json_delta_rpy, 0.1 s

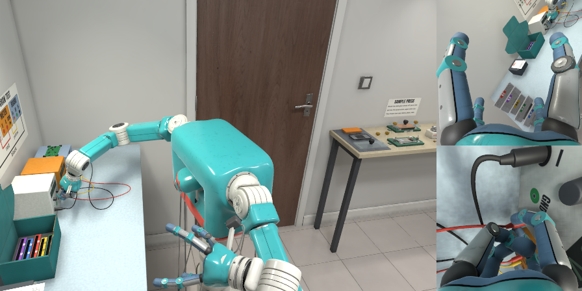R 542 -350 40, 31 -29 -91, 40 -82 40, 0, tips 0 19 95, 12 0 120, 0 14 120, 20 0 70. L 341 472 394, 58 -80 -15, -79 -60 13, 126, tips 0 73 123, 73 0 123, 0 -73 123, -73 0 123. Base. Camera 513 950 914, -41 -78 -46, -89 45 4

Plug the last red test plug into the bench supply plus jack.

{"right": {"index": {"index_x": 1.2, "index_y": 0.0, "index_z": -0.2}, "middle": {"middle_x": 0.0, "middle_y": 1.8, "middle_z": -0.2}}}
